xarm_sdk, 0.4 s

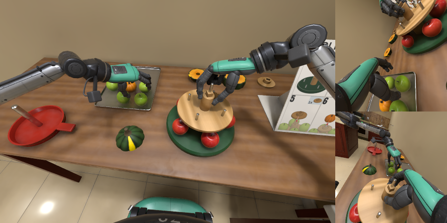R 417 -92 153, -24 30 -92, 44 88 18, 27, tips 15 23 124, 24 66 125, 7 65 125, -10 43 56, -22 42 51. L 506 149 85, 29 -10 -95, -44 87 -23, 70, tips 15 -4 124, 24 -89 125, 7 -89 125, -10 -40 66, -22 -39 59. Base. Head 4 44. Camera 133 5 432, 62 5 -78, 7 -100 -1
right.set_servo_cartesian([417.0, -91.7, 153.2, 169.0, -19.9, 157.5])
right.set_gripper_position(240)
right.move_thumb(15.3, 23.1, 124.3)
right.move_index(24.1, 65.6, 125.0)
right.move_middle(6.6, 64.7, 124.9)
right.move_ring(-10.5, 43.2, 55.7)
right.move_little(-22.0, 41.7, 50.9)
left.set_servo_cartesian([506.5, 149.3, 84.7, -166.6, 12.3, -150.4])
left.set_gripper_position(616)
left.move_thumb(15.1, -4.4, 124.4)
left.move_index(24.1, -89.0, 125.4)
left.move_middle(6.5, -88.9, 125.2)
left.move_ring(-10.0, -40.5, 66.1)
left.move_little(-21.7, -38.5, 59.4)
base.move(0.0, 0.0, 0.0)
head.move(3.9, 44.4)

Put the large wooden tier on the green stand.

right.set_servo_cartesian([417.4, -91.7, 146.3, 169.0, -19.8, 157.5])
right.set_gripper_position(107)
right.move_thumb(17.2, 49.0, 116.3)
right.move_index(22.3, 54.4, 121.8)
right.move_middle(6.0, 52.7, 120.0)
right.move_ring(-10.7, 43.5, 55.4)
right.move_little(-21.4, 41.3, 50.7)
left.set_servo_cartesian([506.6, 149.3, 84.5, -166.6, 12.2, -150.4])
left.set_gripper_position(615)
left.move_thumb(15.5, -4.7, 124.4)
left.move_index(24.1, -89.2, 125.4)
left.move_middle(6.5, -89.1, 125.2)
left.move_ring(-10.0, -40.0, 65.6)
left.move_little(-21.3, -38.4, 59.4)
base.move(-0.1, 0.0, 0.0)
